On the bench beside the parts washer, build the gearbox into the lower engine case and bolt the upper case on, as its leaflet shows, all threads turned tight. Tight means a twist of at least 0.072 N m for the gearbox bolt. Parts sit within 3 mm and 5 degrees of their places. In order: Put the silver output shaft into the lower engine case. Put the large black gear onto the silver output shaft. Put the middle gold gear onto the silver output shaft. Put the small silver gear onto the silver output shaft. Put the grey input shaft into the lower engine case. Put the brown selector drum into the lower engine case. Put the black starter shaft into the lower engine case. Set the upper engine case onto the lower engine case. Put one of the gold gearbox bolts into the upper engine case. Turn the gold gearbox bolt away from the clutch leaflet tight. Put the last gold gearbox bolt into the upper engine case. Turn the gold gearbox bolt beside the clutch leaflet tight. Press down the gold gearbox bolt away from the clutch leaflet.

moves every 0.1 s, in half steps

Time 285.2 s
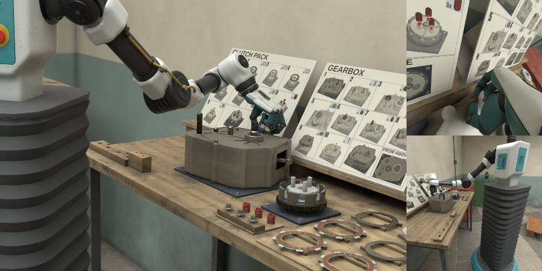C513 R554606693500600500598500478007t516531607i518561609m506545563r490543556l478542551e482567633

R499496498500382500500t501501500m500499505r500499504l500498504
R500496500500376502500i500501499m500500506r500499503l500499503
R500496502501376502500m500500506r500498506l501499505
R498496501502388500500i500499499m500500506r500500504
R498494501502400500500t501500500m500500502r500500504l500500503
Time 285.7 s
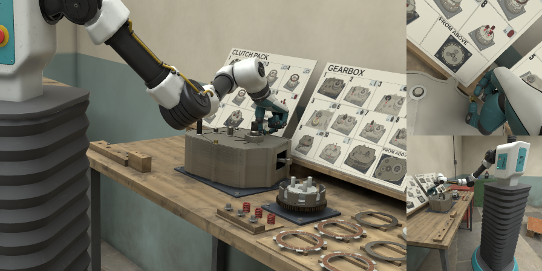C513 R554606693500600499569500572007t517532607i518562608m506544571r490541562l478540557e494567607

R498494501501408502500m500500502r500500502l500500502
R500494502501414502500m500500502r500500502
R500496502501416502500r500500502
R498496501501426502500l501500501
R498494501502456500500m500500501r500499501
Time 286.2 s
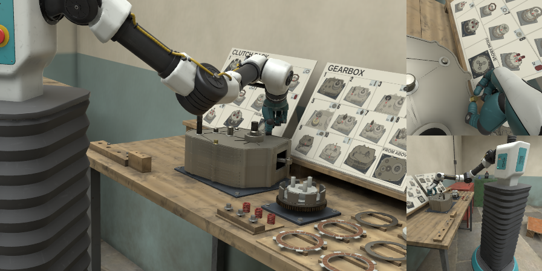C513 R554606693500600499503501600006t517532607i518562608m506544573r490541566l478540559e503558609

R498494500502484500500l501499501
hold
hold
R497496497500504500500t500502500i500498500
R497496497500508500500t500505500i501495500
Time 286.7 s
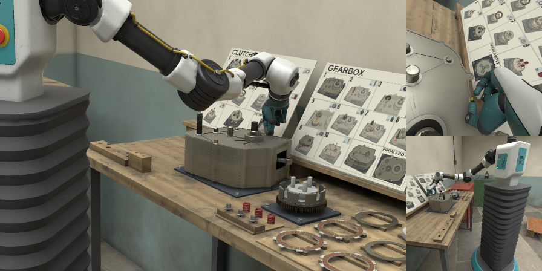C513 R554606693500600500496500600006t517532607i518562608m506544574r490540566l479539560e503557610

R497496497500510500500
R498494500500518500500i501495500
R497496497500542500500t500500498i500497498
R497498497500566500500t501507495i501491495m500500498r500501498l500501498
R495498497500578500500t502513491i503486491m500500497r500500497l500500497
